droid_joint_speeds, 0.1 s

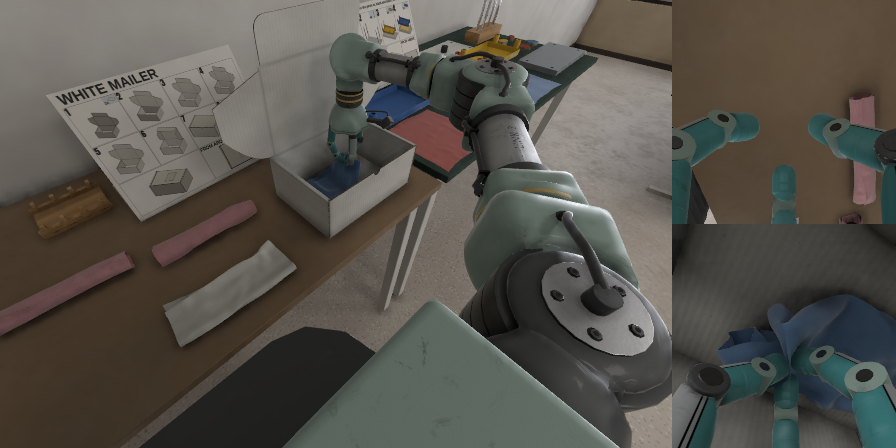R joints 92 59 -96 68 126 -105 -50, 537 -499 80, 0 0 -100, -4 100 0, 5, tips 0 -5 145, 11 8 147, -10 8 147. L joints 105 54 -91 109 -131 120 33, 495 312 200, 17 10 -98, 92 33 20, 40, tips 0 28 147, 25 -14 146, -25 -14 147. Torso joints 303. Base. Head -42 48. Camera 84 -53 536, 49 -45 -75, -67 -74 0

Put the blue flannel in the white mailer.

[-0.11, 0.02, 0.03, -0.10, -0.07, 0.10, -0.16, 0.99, 0.000, 0.000, 0.000, 0.000, 0.000, 0.000, 0.000, 0.000, 0.000, 0.00, 0.00, 0.00, 0.00, 0.00, 0.00, 0.00, 0.71, 0.000, 0.000, 0.000, 0.000, 0.000, 0.000, 0.000, 0.000, 0.000, 0.000, 0.000, 0.000, 0.00, 0.00, 0.00]
